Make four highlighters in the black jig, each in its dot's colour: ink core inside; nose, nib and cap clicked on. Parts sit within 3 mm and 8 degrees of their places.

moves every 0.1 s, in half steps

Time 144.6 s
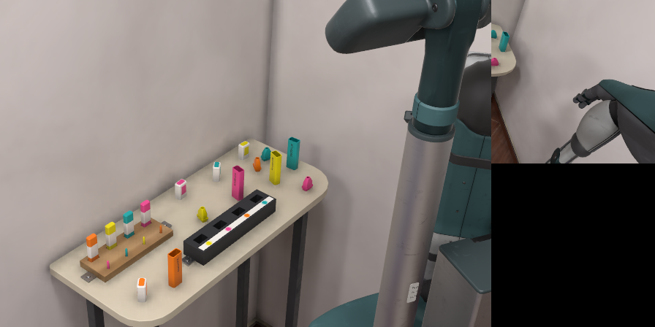C535 R606718578500600500520500598096t515488623i521606624m504606625e588625472

hold
Rm500498500
Ri498500500m500481499
Ri496500500m500456485
Ri495500500m501445462
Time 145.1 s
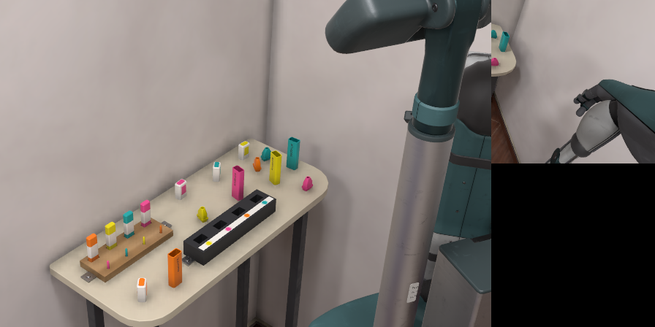C535 R606718578500600500520500598086t515488623i518605624m504572617e588625472

Rm502459456
Ri498500500m502483469
Rm501496487
Rm500499494
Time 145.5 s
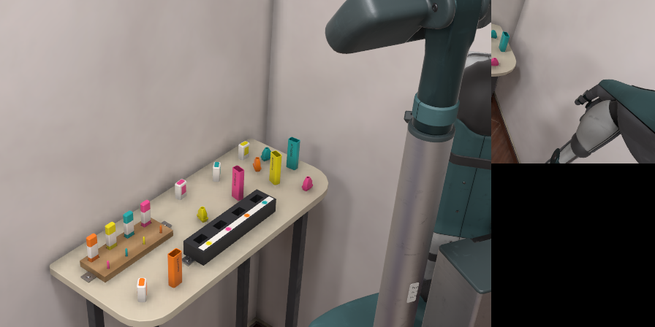C535 R606718578500600500520500598072t515488623i516605624m506544578e588625472

Rm500500496
R495502503500498500500m500500497
R483504508500494500500t500501500i500499500
R456508521500486500500t500512501i500489501
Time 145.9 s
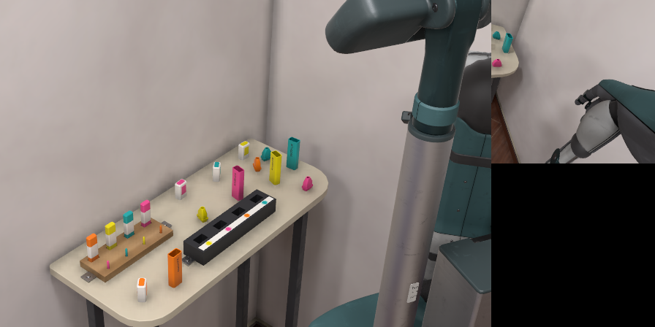C535 R603719580500600500517500599070t515489623i516604624m506544575e588625473

R423514532500478500500t500512501i500488501
R396520539500470500500t500515501i500485501
R377522537500466500500t500513500i500486500
R365524530500466502500t500513500i500487500
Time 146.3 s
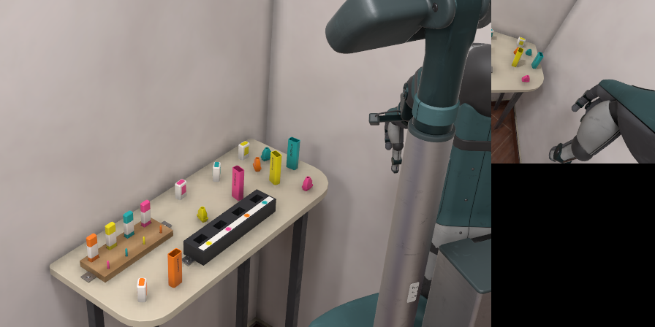C535 R582723588501600499494501600042t515507624i516584625m506544575e590625483

R357524521500466502500t500513500i500488500
R353524512500464502500t500502500i500498500
R351522502502464501500t500505500i500495500m500500498
R345522489500464502500t500502500m500500499
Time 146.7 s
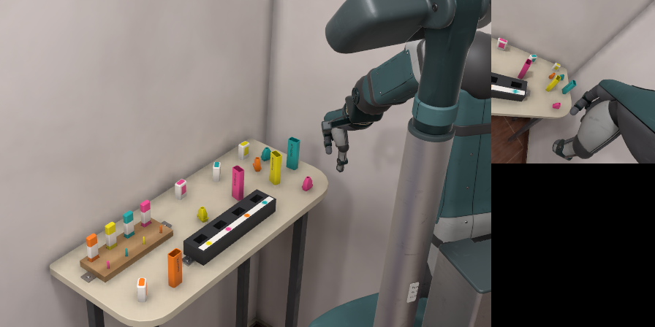C535 R553728590501600500469501595030t515515624i516577625m506544574e587625494

R345524479500464502500t500503500
R349522470500466502500t500499500i499500500m500500501
R355520462501468504500t500505499i500495499m500499500
R375518459501472504500t500501500i499500500m500500501
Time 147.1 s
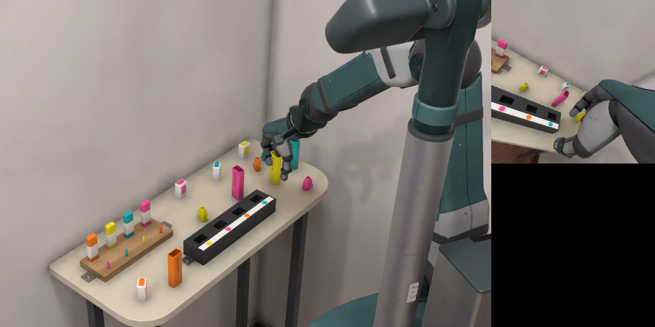C535 R526732586501600500449501586027t515517624i515574625m506543574e579627502

R403514461500478502500t500505500i500495500m500500499
R435508470500486502500t500500501i500501500m500501500
R463504482t500501500i500501500
R481502490500498502500m500500501
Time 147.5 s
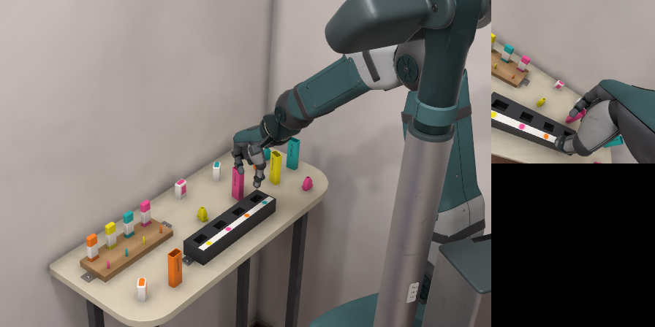C535 R512735581500600500440500580024t515519625i515573625m506544574e575629504

hold
hold
hold
hold
B500500496
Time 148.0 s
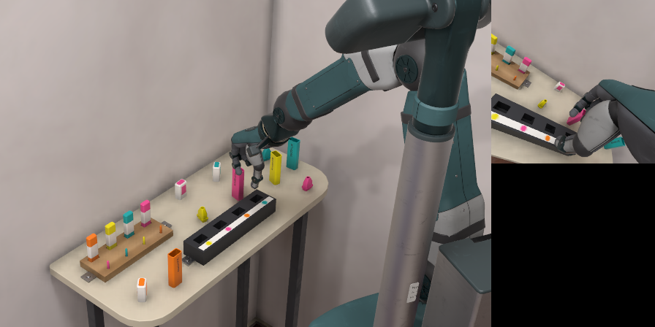C535 R511735580500600500439500579024t515520624i515574625m506544574e574629504

B500500486
B500500471
R502500501 B500500456
B500500445
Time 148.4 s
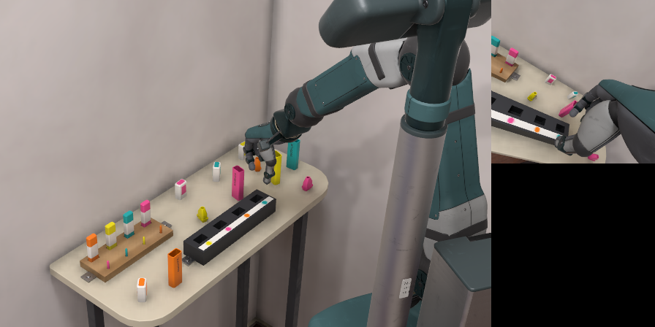C535 R518735585500600500444500583024t515520624i515574625m506544574e577629506

B500500436
R500500502 B500500430
B500500426
B500500426
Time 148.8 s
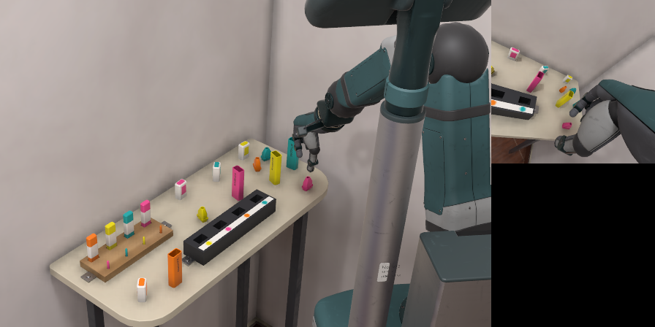C535 R546735600500600500464500593024t515520624i515574625m506544574e585629509

B500500429
B500500435
B500500443
B500500454
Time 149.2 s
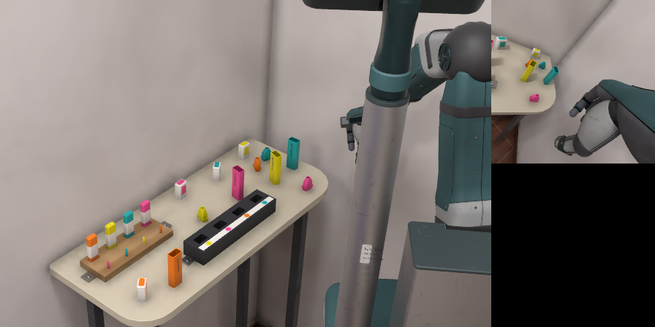C535 R572735607500600500483500598024t515520624i515574625m506544574e593629510

R500498498 B500500467
B500500482
B502500498
R498500500 B507500517
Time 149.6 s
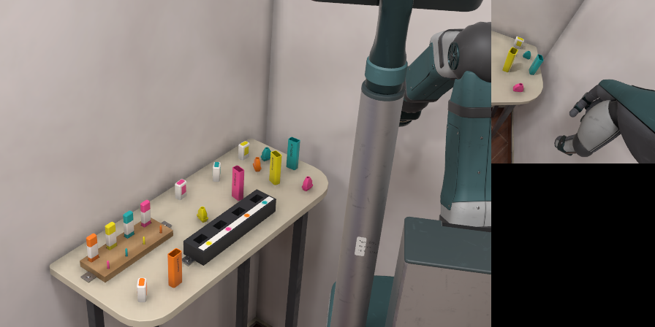C535 R581735608500600500489500599024t515520624i515574625m506544574e595629510

B515500535
R499502502 B522501551
R499502502 B526501560
B526502561
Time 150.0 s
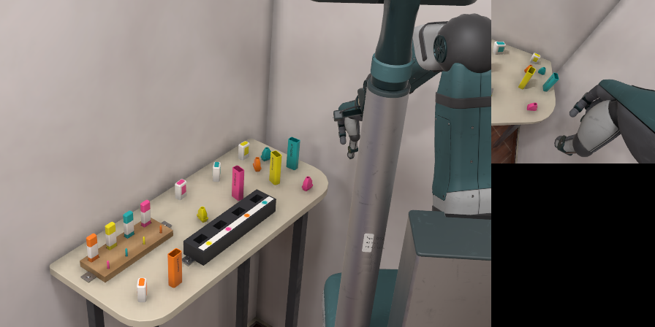C535 R562735613500600500476500597024t515520624i515574625m506544574e590629518

R500500498500500500500 B524501555
B519501541
B511500523
R502498500
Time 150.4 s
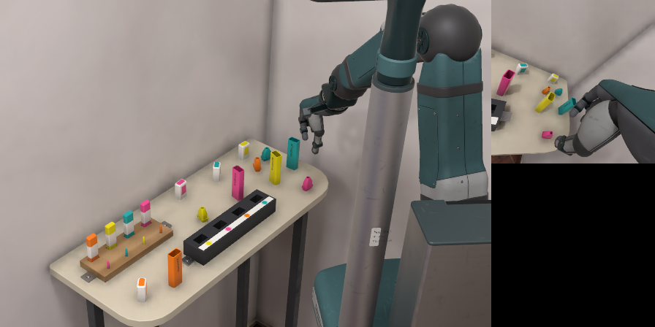C535 R545735616500600500463500593024t515520624i515574625m506544574e585629525

hold
hold
hold
R500500500
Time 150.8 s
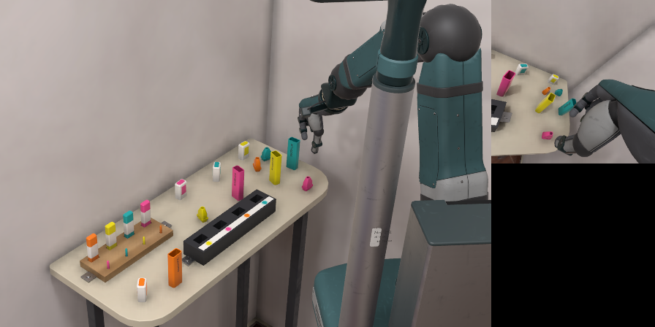C535 R545735616500600500463500593024t515520624i515574625m506544574e585629525

hold
hold
hold
R499500502497504503500
R496502507491512506500t500501500i500499500
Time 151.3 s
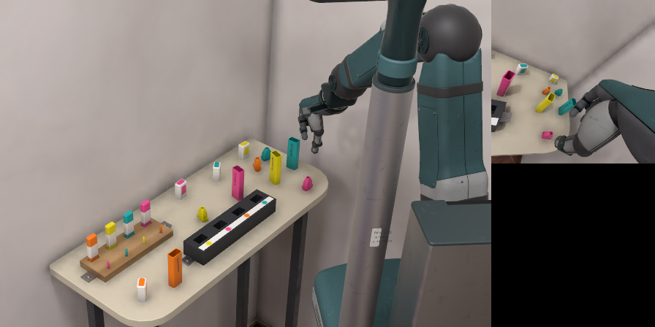C535 R545735616499600499465500594024t515520624i515574625m506544574e585629525

R489504515480526513500t500501500
R485508522471542517500t499500500
R482510527466552520500t500499500
R480510527463558519500
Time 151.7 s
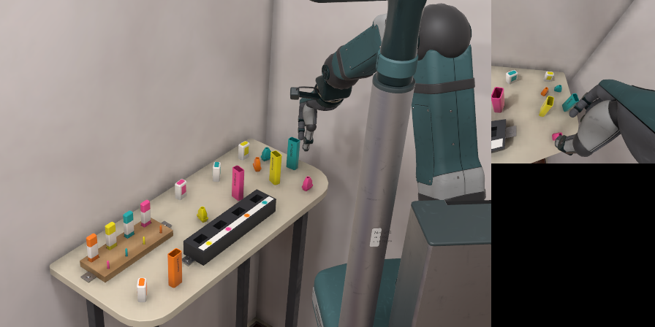C535 R542736619488598485486513598023t515520624i515573625m506544574e582632533

R480510527465562516500
R478512528466564514500
R477512526466564512500
R479512525467564508500t500501500
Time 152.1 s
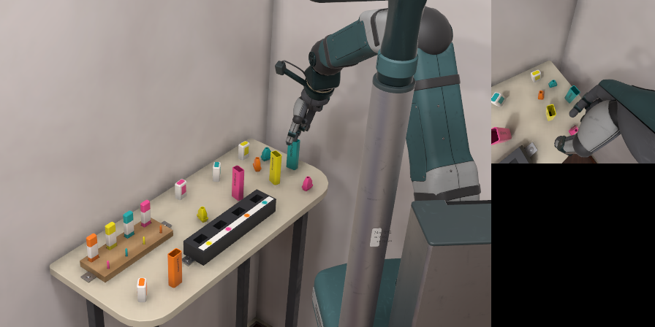C535 R536738625463588470532542585024t515519624i515573625m506544574e578637543

R479510523470562505500
R478508522474558502500
R481508517477550499500
R485508514481540498500
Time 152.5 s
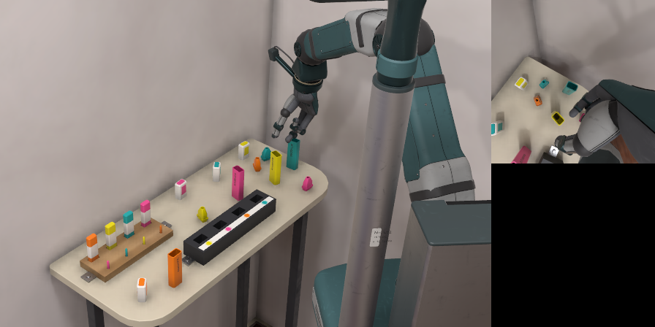C535 R531740630448581472561558554023t515520624i515573625m506544574e574644551

R490512509489528498500
R493518506494516499500
R499518502
R500514500
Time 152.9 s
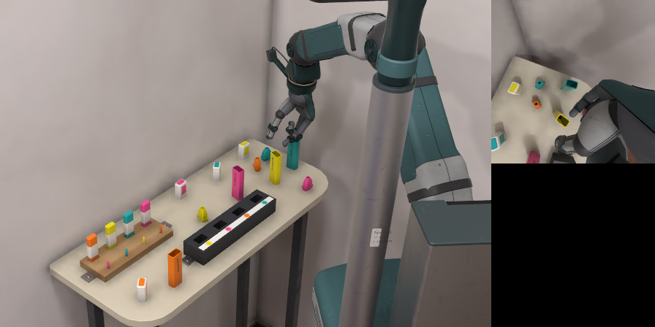C535 R529743631446580475569560541023t515520624i515573625m506544574e572648555

R500508500500500500500
hold
hold
hold
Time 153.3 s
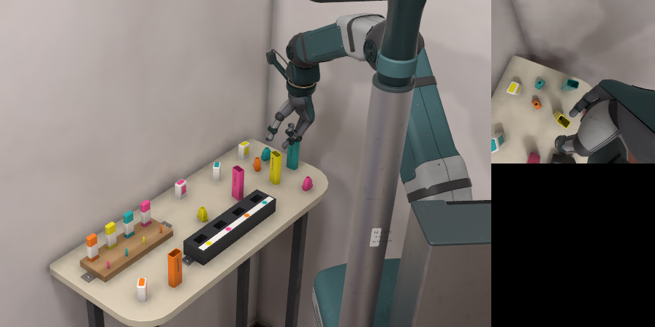C535 R529744631446580475569560541023t515520624i515573625m506544574e571648555

R500508500500498500500
R500518500
R500528500500498500500
R500536498500498500500
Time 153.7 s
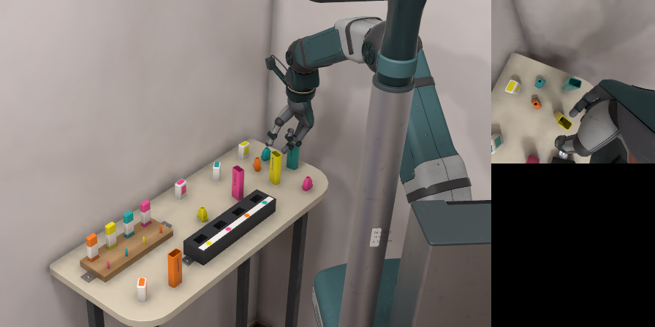C535 R529748631446580474568560542023t515520624i515573625m506544574e571649556

R500540498
R500536500
R500526500t500504500i500497500m500500499
R500516500t500503500m500501500
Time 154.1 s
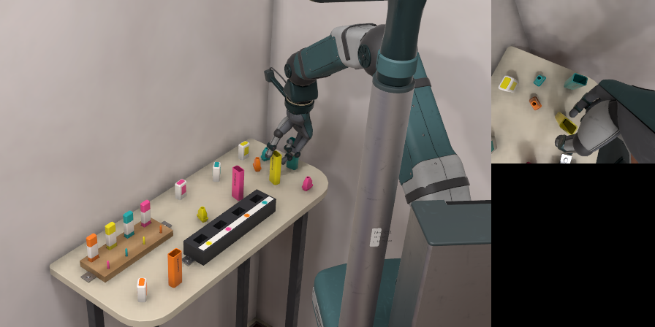C535 R529756631446580474568560542021t515522624i515572625m506544574e570652559

R500508500t500504500i500497500m500500499
Rt500499500i500501500m500500501
Rt500503499i500497499m500500499
Rt500504500i500496500m500500501
hold
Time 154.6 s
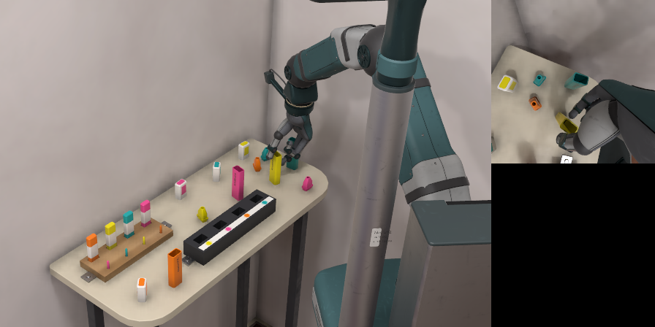C535 R529756631446580474568560542017t516524624i515570625m506544574e570652559

hold
Rt500504500i500496500
Ri500496500
Rt500504500i500495500
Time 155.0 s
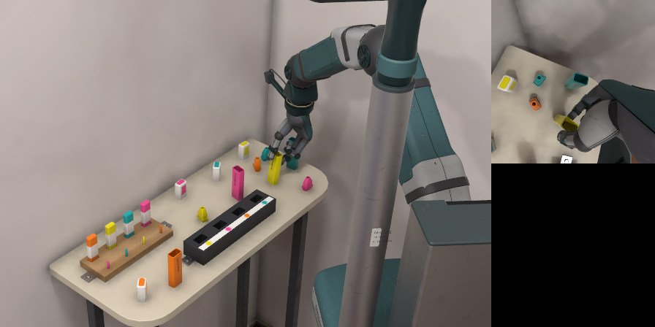C535 R529756631446580474568560542010t516529624i516565625m506544574e570652559

Rt499504500i500495500
Rt499504500i500495500
Rt500504500i499500500
Rt500502499i500497499m500500499
